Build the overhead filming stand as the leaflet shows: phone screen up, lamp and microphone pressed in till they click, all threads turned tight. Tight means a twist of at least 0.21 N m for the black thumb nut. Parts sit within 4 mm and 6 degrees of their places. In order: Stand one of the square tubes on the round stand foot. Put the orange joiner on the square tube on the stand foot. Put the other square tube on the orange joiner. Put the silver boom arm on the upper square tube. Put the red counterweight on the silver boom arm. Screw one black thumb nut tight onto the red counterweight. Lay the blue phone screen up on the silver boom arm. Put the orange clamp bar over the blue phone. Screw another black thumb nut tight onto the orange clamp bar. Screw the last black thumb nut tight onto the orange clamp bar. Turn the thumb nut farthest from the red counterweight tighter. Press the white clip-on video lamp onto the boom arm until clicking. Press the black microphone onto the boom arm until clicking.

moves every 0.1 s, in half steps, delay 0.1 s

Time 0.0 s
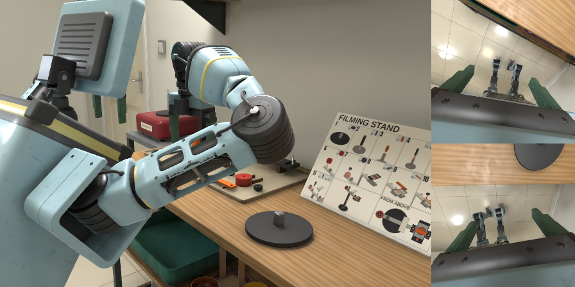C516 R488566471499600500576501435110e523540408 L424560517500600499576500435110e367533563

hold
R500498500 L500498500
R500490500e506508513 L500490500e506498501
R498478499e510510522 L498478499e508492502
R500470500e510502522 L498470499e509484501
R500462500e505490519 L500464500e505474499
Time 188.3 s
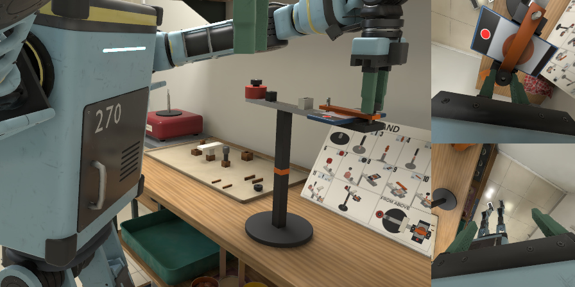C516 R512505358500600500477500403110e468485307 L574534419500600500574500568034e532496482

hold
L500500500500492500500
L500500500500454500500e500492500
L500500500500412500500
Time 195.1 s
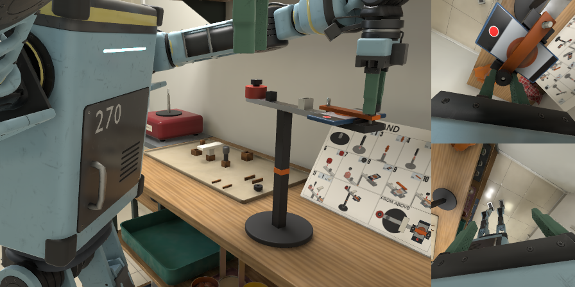C516 R512504358500600500477500403110e468485307 L574535419500600500566500575028e532496482

hold
hold
L502500501500500500511
hold
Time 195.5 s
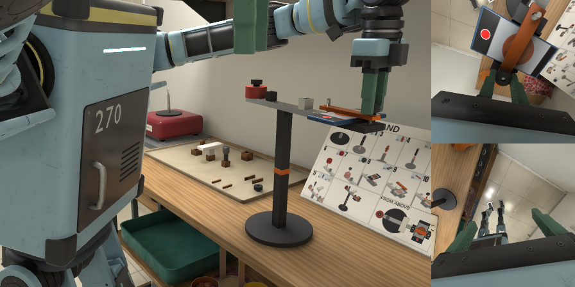C516 R512505358500600500477500403110e468485307 L574535419500600500574500568029e532496482

L500500500
hold
L498500499500492500500
L500500500500454500500
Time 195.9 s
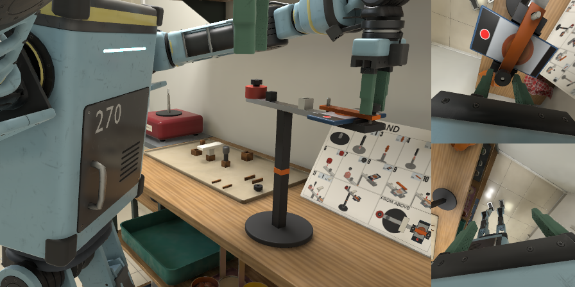C516 R512505358500600500477500403110e468485307 L574535419500600500574500568039e532496482

L500500500500414500500
L500500500499394497500e499496502
L500500500499390497500
L500498500500388500500
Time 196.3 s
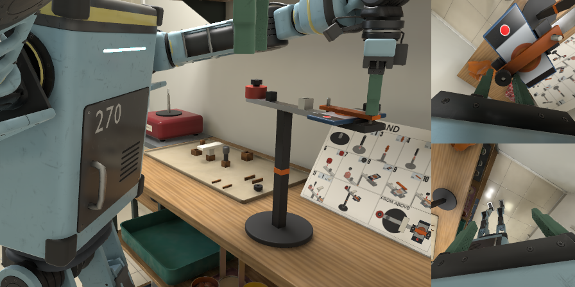C516 R512505358500600500477500403110e468485307 L574535419500600500529500596039e532496482

L500502500499388502500e501496498
L500500500500390500500
L502500501500390500500
L500498500498388499500e499494502
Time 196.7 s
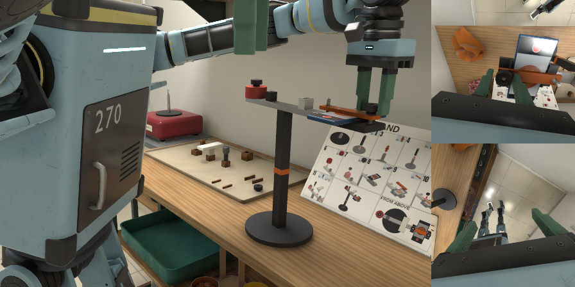C516 R512505358500600501477500403110e468485307 L574535419500600500449500586039e532495482

L498500499500388500500
L500498500500390500500
L500502500500390500500e499496502
L500500500500388500500
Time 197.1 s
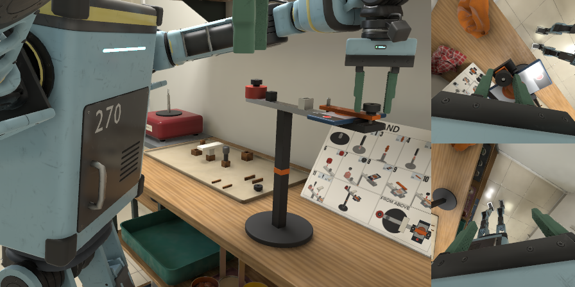C516 R512504358500600500477500403110e468485307 L574534419500600500402500521039e531495482

L500500500498388499500
L500500500498390499500e499494502
L500500500500390500500
L500498500500388500500
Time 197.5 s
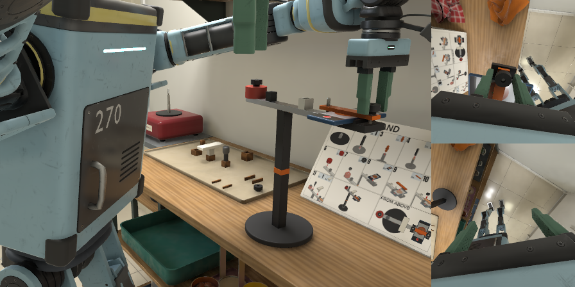C516 R512504358500600500477500403110e468485307 L574535419500600500418500443039e531494482

L500502500500390500500e499496502
L500500500500390500500
L500498500498388499500
L500498500498388499500e498492503
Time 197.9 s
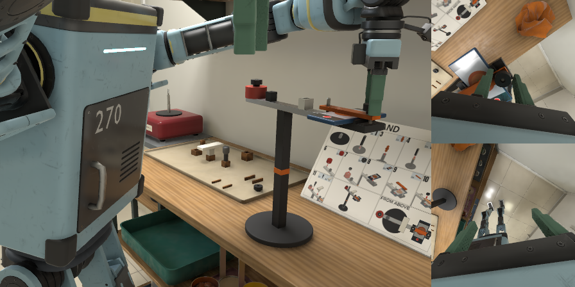C516 R512505358500600500477500403110e468485307 L574535419500600501486501401039e531493482

L500502500498390499500
L500500500500390500500
L500500500500390500500e498492499
L500500500500388500500
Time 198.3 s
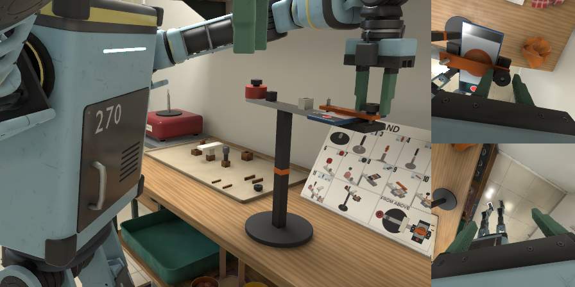C516 R512504358500600500477500403110e468485307 L574534419500600500564500423039e531492482

L500500500498388499500
L500500500498390499500e497492501
L500500500498398499500
L500498500500434500500
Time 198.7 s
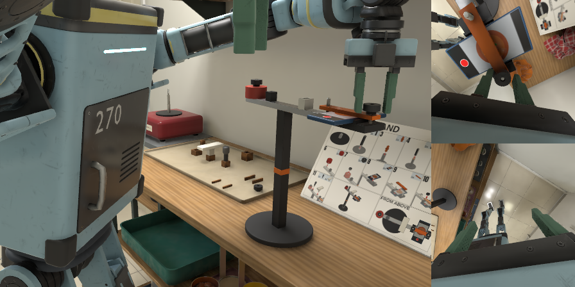C516 R512504358500600500477500403110e468485307 L574535419500600500600500494039e530490482

hold
hold
L500500500500500500484
hold
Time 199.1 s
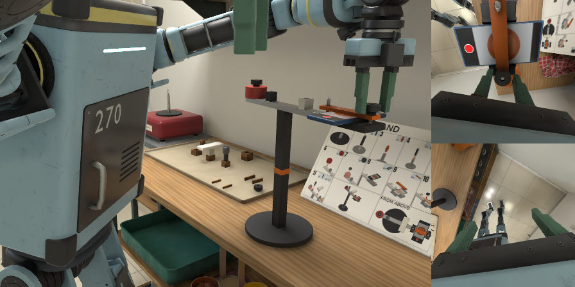C516 R512505358500600500477500403110e468485307 L574534419500600500597500523039e530489482

hold
hold
L500500500500508500500
L500500500500546500500
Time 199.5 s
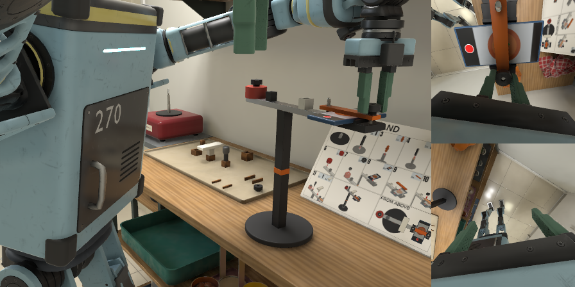C516 R512505358500600500477500403110e468485307 L574534419500600500597500524028e530489482

L500500500500588500500
L500500500500608500500e502502501
L500500500500610500500
L500500500500610500500
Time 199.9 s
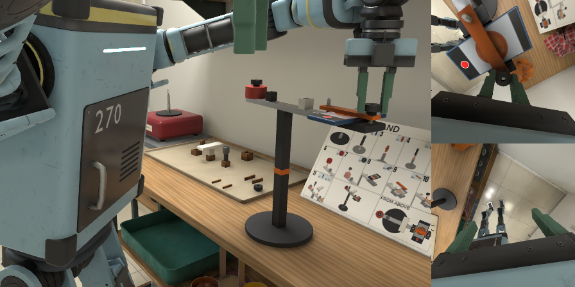C516 R512505358500600500477500403110e468485307 L574535419500600500596500470028e530490482

L500500500500612500500
L500500500500612500500e501500498
L500500500502610501500
L500500500502610501500
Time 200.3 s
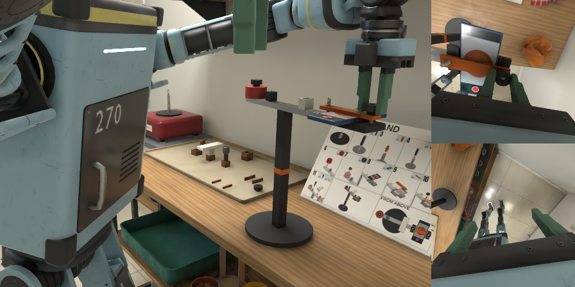C516 R512504358500600500477500403110e468485307 L574535419500600500543500410028e531492483

L500502500502612501500
L500500500500612500500e501502498
L500500500500612500500
L500498500501610498500
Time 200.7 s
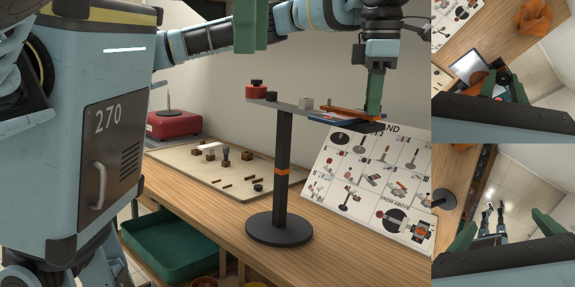C516 R512505358500600500477500403110e468485307 L574535419500600500463500407028e531493482

L500500500503610499500
L501500498503612499500e499500497
L501500498500612500500
L500500500500610500500
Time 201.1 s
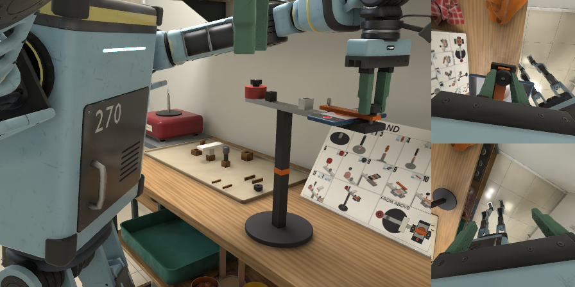C516 R512505358500600500477500403110e468485307 L574535419500600500407500464028e531494482

L502500501500610500500
L503500499501612498500e500498500
L501500498501612498500
L500500500501612498500
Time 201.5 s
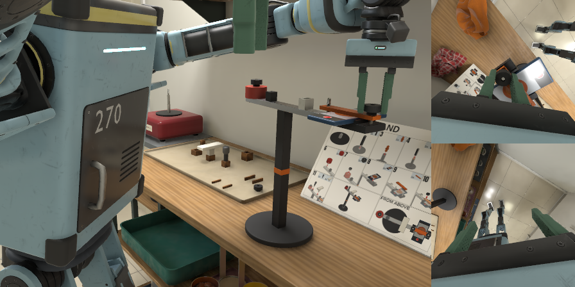C516 R512505358500600500477500403110e468485307 L574535419500600500410500544028e531495482

L500500500500612500500
L500500500500610500500e499500502
L500500500500610500500
L500500500500612500500
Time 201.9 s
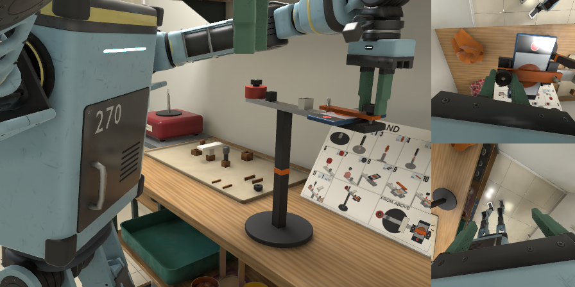C516 R512504358500600500477500403110e468485307 L574535419500600500472500596028e532496482

L500502500500612500500
L501502498500610500500e500498500
L500500500500602500500
L500500500500566500500
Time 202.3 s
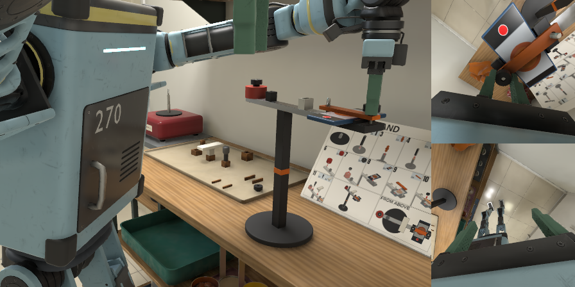C516 R512505358500600500477500403110e468485307 L574535419500600500551500586028e532496482

hold
L502500501500504500500
hold
hold
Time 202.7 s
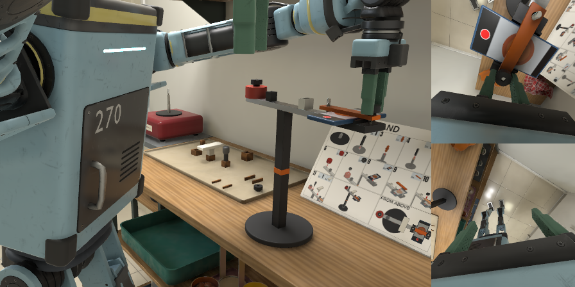C516 R512505358500600500477500403110e468485307 L574535419500600500574500567028e532496482

L500500500500500500518
hold
hold
hold
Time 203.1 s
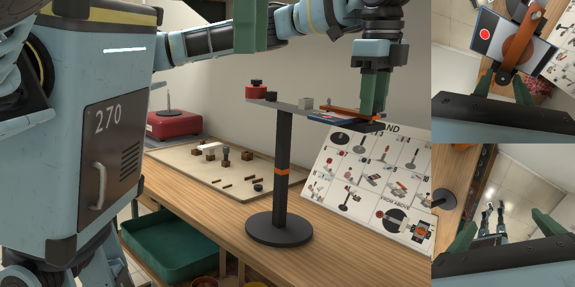C516 R512505358500600500477500403110e468485307 L574535419500600500574500567047e532496482

L500500500501492498500
L500500500501456498500
L500496500500422500500
L498478499499440502500
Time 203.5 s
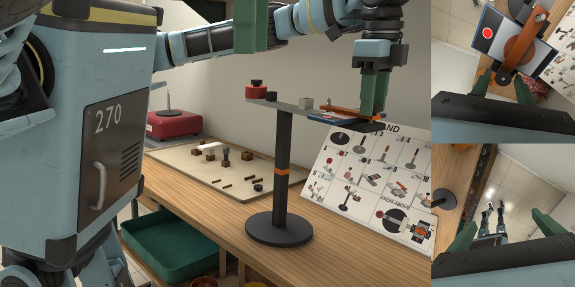C516 R512505358500600500477500403110e468485307 L574535419501600500564499577046e532496482

L499458502500476500500
L500452512500482500500e492468502
L500460523500472500500
L503472543500464500500
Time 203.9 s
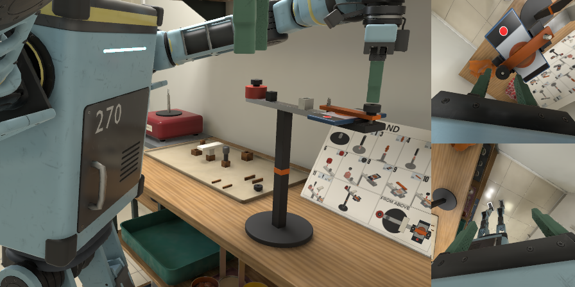C516 R512504358500600500477500403110e468485307 L574528420500600500537500593046e531492481

L504482560500464500500
L505494579500464500500
L503504590500464500500e499502590
L501518598500464500500e493496600
